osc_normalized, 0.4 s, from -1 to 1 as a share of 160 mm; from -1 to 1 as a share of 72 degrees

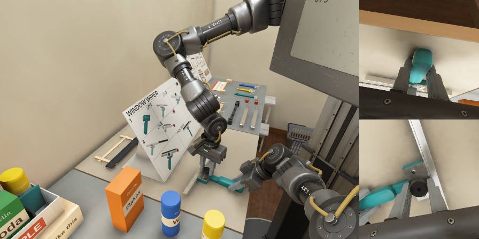R 328 -156 37, 1 1 -100, 54 -84 0, 28. L 258 -75 18, 37 -43 -82, 75 66 0, 25. Base. Camera 630 346 594, -30 -81 -51, -94 34 2

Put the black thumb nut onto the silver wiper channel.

[0.013, 0.014, 0.000, 0.000, 0.000, 0.000, 1.00, 0.000, 0.000, 0.000, 0.000, 0.000, 0.000, 0.97, 0.000, 0.000, -0.001]
